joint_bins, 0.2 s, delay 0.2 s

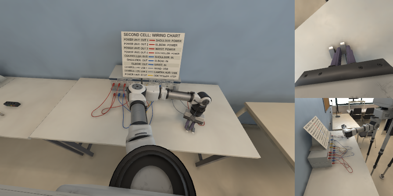R joints -20 83 100 108 -98 -91 113, 556 -237 15, -32 12 -94, 36 93 0, 17. Torso joints 645. Base. Head 5 49. Camera 248 7 634, 66 6 -75, 9 -100 0

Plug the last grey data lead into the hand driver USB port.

126 130 126 131 126 126 127 0 128 128 128 128 128 128
